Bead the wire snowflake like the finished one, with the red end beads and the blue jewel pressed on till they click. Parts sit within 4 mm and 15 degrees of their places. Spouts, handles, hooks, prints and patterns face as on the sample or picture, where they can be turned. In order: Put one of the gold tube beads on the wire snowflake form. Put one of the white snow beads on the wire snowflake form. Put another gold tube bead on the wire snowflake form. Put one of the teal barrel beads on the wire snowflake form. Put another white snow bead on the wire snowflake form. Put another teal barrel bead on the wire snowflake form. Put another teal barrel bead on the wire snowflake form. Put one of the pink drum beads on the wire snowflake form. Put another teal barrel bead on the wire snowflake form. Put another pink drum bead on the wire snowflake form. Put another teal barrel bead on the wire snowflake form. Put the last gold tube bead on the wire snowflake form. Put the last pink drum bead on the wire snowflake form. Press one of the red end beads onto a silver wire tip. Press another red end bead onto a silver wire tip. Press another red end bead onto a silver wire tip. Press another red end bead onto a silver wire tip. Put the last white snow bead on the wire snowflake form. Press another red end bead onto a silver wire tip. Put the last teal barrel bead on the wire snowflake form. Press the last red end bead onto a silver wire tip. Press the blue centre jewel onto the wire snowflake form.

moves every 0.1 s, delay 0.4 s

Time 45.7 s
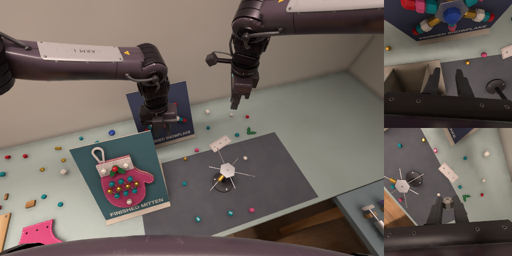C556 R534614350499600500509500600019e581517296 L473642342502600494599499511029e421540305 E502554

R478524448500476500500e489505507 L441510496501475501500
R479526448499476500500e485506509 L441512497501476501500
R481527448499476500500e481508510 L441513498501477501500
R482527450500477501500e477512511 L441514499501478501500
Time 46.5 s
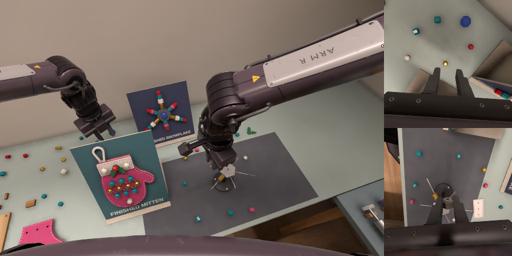C555 R517635307500600500446500584019e577521299 L420650343502600499566499575029e391545285 E502554

R502516490500496500500 L443517504501481501500
R504510497 L445517503500482501500
R504505500 L448516504500483501500
R503502501 L456514504500486501500
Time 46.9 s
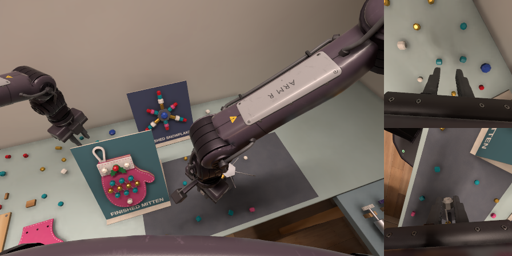C555 R511647291500600500428500569019e567527304 L394658344501600500538500592029e387549280 E502554

L466512502501490500500
L478509501501494500500
R501499499 L488505500500497501500
L496501499500499501500
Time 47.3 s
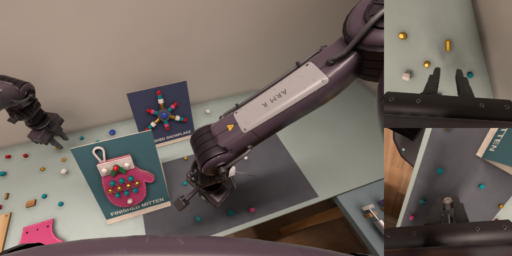C555 R512651290500600500426500568019e565531305 L370666346501600500512500599029e389557282 E502554

hold
hold
hold
hold
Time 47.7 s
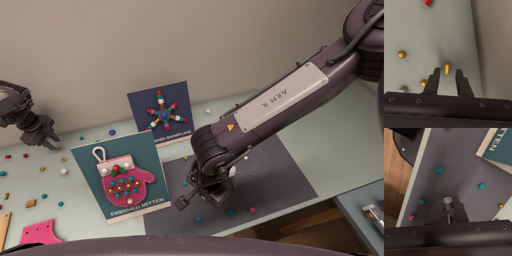C555 R512651290500600500426500568019e565531305 L361670347501600500504500600029e395564288 E502554

hold
L504498497
L505497497
hold
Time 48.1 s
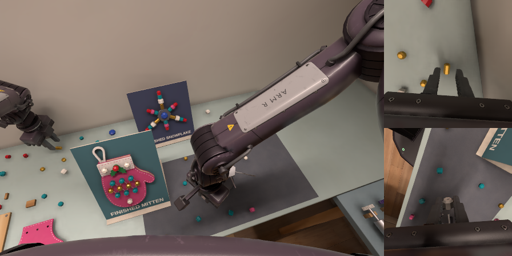C555 R512651290500600500426500568019e565531305 L360670347501600500504500600029e395565288 E502554

hold
hold
hold
hold
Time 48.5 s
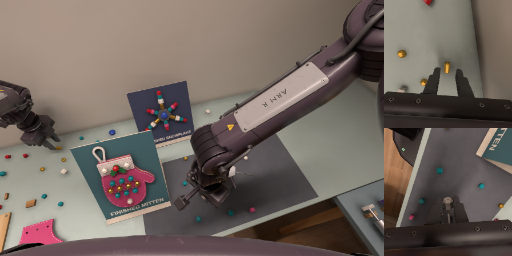C555 R512651290500600500426500568019e565531305 L361670346501600500504500600029e395564287 E502554

hold
hold
hold
hold
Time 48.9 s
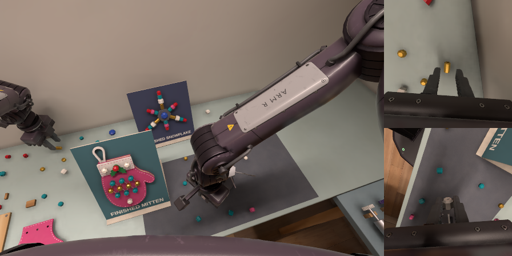C555 R512651290500600500426500568019e565531305 L361670346501600500504500600029e395564287 E502554

hold
hold
hold
hold
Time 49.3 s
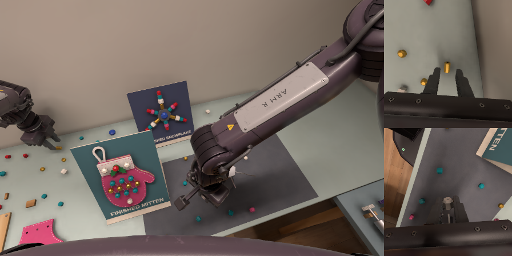C555 R512651290500600500426500568019e565531305 L361670346501600500504500600029e395564287 E502554

R503500501 L501503497
R506501503501499500500 L501508497500499501500
R507501504 L501511497
R508500505 L501511497
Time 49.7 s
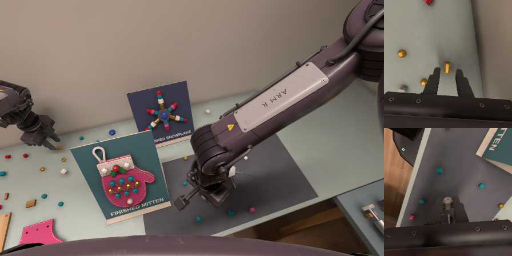C555 R512651290500600500426500568019e565531305 L361670346501600500504500600029e395564287 E502554

R507500504 L501509497
R505500503 L501505498
R504500503
R505499504e509505500 L502499498500500500471
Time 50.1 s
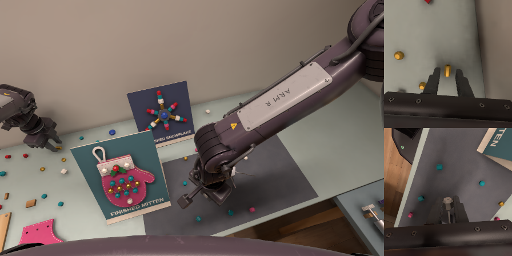C555 R514652292500600500426500567019e566531305 L361674346500600500503500600029e396567288 E502554

R507499506e513508500
R509500507e513507499
R509500508e513506499 L502498497
R509499508e514507499
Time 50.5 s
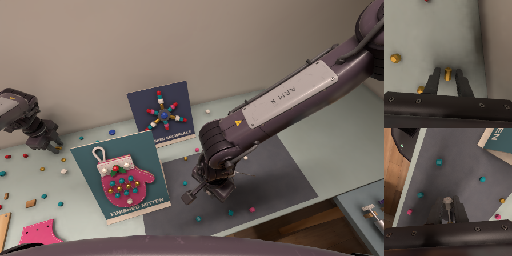C555 R516652294500600500426500567019e569530305 L361677346500600500503500600029e398570289 E502554

R509499507e512505498
R507500506e510506498
R505500504e510508499
R504499502500500500510e506507500
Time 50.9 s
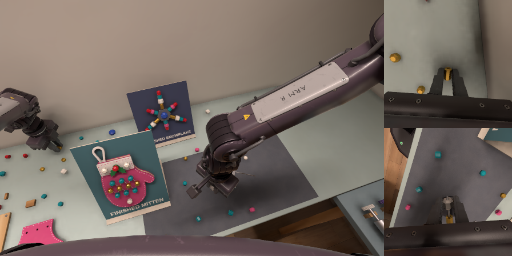C555 R519652298500600500426500567019e575533304 L361677346500600500503500600012e398570289 E502554

Re503504500
hold
hold
hold
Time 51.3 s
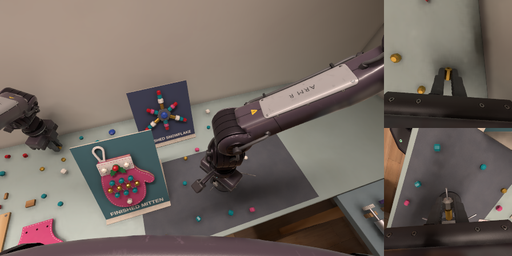C555 R522651300500600500426500567019e580536303 L361676346500600500503500600012e398570289 E502554

hold
hold
hold
hold
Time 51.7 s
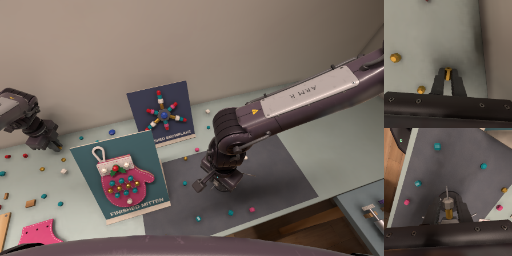C555 R522651301500600500426500567029e581536303 L361677346500600500503500600012e398570289 E502554

hold
hold
hold
hold
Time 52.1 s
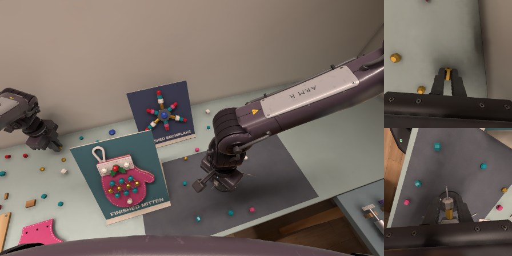C555 R522651301500600500426500567029e581536303 L361677346500600500503500600012e398570289 E502554

hold
hold
hold
R501496499 L502490498
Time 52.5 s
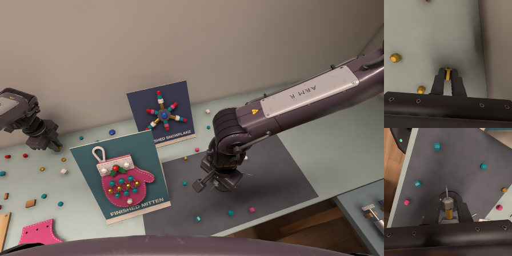C555 R522651301500600500426500567029e581536303 L361677346500600500503500600012e398570289 E502554

R501492499 L504481498
R503487497 L512469498501502500500
R505484494500501500503 L523460497500505500500
R508482488499506501500 L538458497500508500500
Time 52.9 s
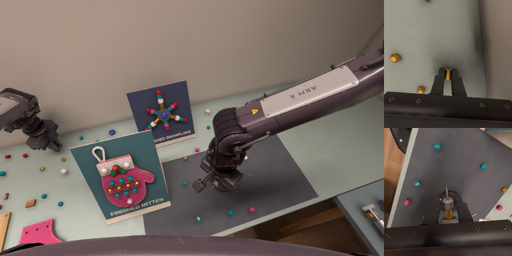C555 R522651301500600500426500567029e581536303 L361676346500600499503501600012e398570289 E502554

R513483484498512502500 L551463498500510499500
R517485479497519503500 L559470499499512499500
R520489475497525505500 L563477500499513500500
R520500475497529506500e541516479 L564483500500513500500e506490507
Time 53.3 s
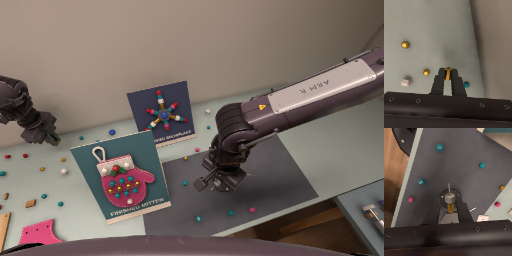C555 R524645299500600500427500568029e584533302 L368662346500600500508500600012e390558283 E502554

R518513476497531506500e543532477 L564487499500514500500e510492514
R513525482498533507500e540545475 L564490499500515500500e514496516
R509533489499534507500e532543475 L565492499500515499500e517497520
R505537493500532507500e524541474 L564493499500515499500
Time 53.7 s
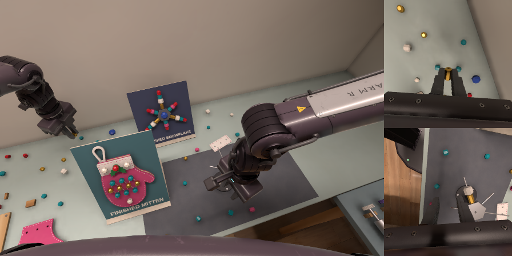C555 R531640290493600497452499588032e597532295 L393651346500600500527500596012e386550278 E502554

R502538496500530507500e520537475 L564494499500516500500
R502535498501524506500 L564495499500516500500
R502529499502517504500 L564496499500516500500
R500520500501509502500 L564497498500516500500
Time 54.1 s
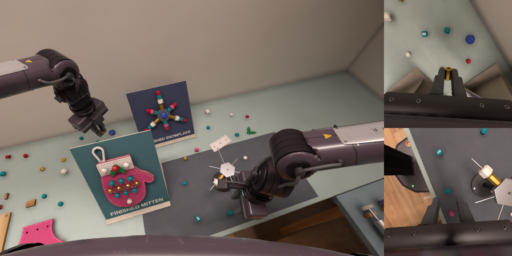C555 R535652284482598500501500600032e613549285 L421647347500600500548500588012e389548284 E502554

R499512500e499510498 L564498498500515499500e541499526
R499506499e500507498 L564498498500515499500
L564499497500515500500
R500499499 L564500496500515500500
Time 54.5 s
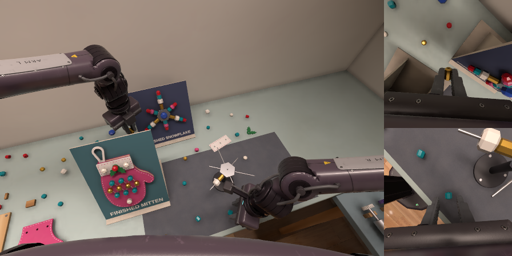C555 R536667283476597508533500594032e619561276 L449645347500600500568500574012e401547295 E502554

L564501496500514499500
L563502494500513499500
L562503493501512500500
L559505491501511500500e556504503
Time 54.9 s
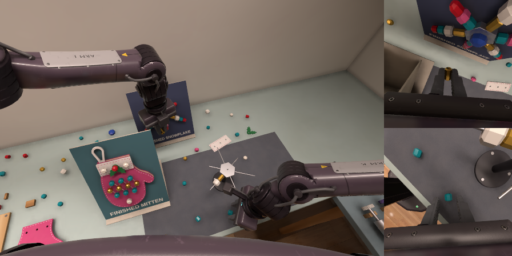C555 R536669283476597509534500594032e619564275 L478644346500600500583500556012e419547305 E502554

L554507489500509500500
L541507489501506500500
L527507488501504499500
L514505490500502499500
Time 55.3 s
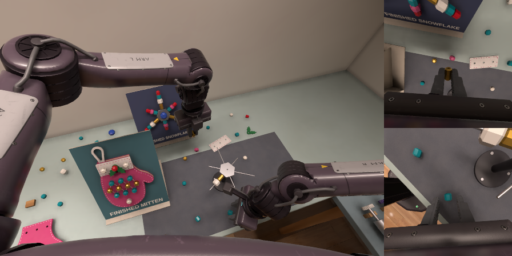C555 R536669283476597509534500594032e619564275 L506646344500600500592500539012e442549310 E502554

L505504492
hold
L500500498
hold
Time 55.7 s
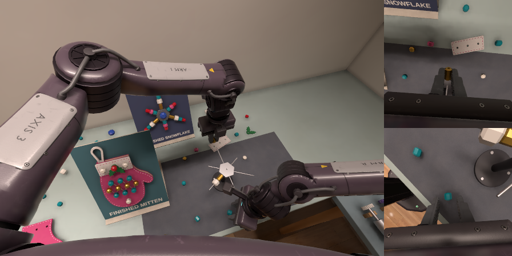C555 R535669283476597509534500594032e618564275 L522649340500600500595500530012e459552309 E502554

hold
hold
hold
R498499499 L497499500
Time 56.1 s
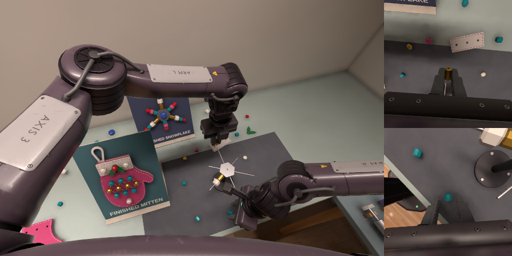C555 R535669283476597509534500594032e619564275 L523650338500600500595500530012e461553309 E502554

R497499500 L496500500
L496500499
hold
hold
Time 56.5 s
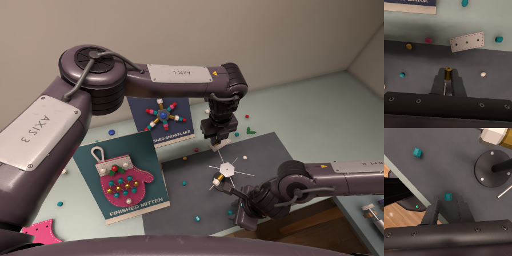C555 R535669283476597508534500594032e619564275 L523650338500600500595500530012e461553309 E502554

L499499499
hold
hold
hold
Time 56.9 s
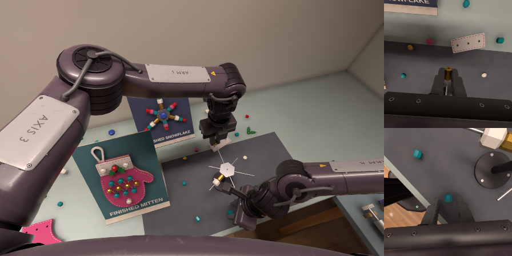C555 R535669283476597508534500594032e618564276 L522651339500600500595500530012e460553309 E502554

hold
hold
hold
hold
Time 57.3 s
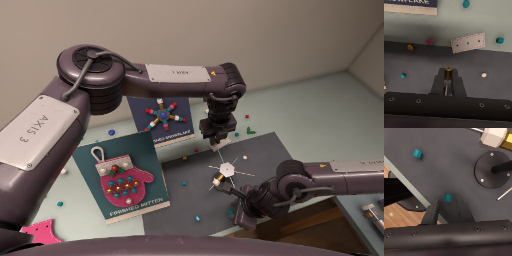C555 R535669283476597508534500594032e618564276 L522651339500600500595500530012e460553309 E502554

hold
hold
hold
R499504499 L499500497
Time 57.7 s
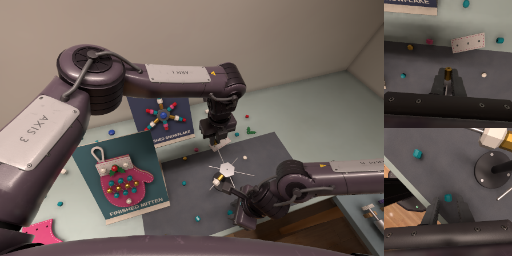C555 R535669283476597508534500594032e618564276 L522651339500600500595500530012e460553309 E502554

R499509498 L500500495
R499513498 L501499493
R499514499 L501499493
R499511500 L500499494
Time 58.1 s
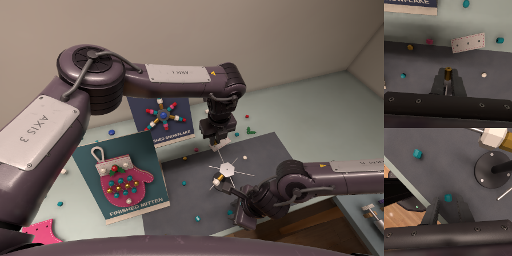C555 R535669283476597509534500594032e618564276 L522651339500600500595500530012e460553309 E502554

R499506500 L500500494
R499503499500501500500 L501500493
R499500498500501500468 L501499491
R500499499 L502499488
